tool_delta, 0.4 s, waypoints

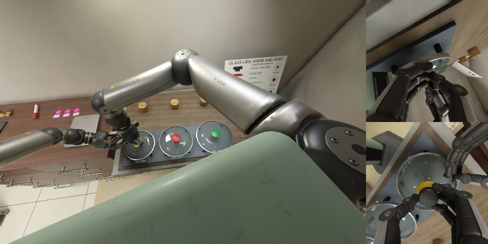R -250 618 250, 0 100 0, -80 -1 60, 38, tips 0 -25 145, 23 19 146, 0 30 147, -23 15 145. L -332 652 257, 81 57 11, 17 -42 89, 0, tips 0 12 144, 23 3 144, 0 -3 144, -23 -3 146. Base. Camera 734, 0 86 51, 100 0 0

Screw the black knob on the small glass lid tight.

R500501501500500488506t500496500i500505500m500504500r500505500 L501497504501500499500t500498499i500495503m500497502r500500500 B500500500
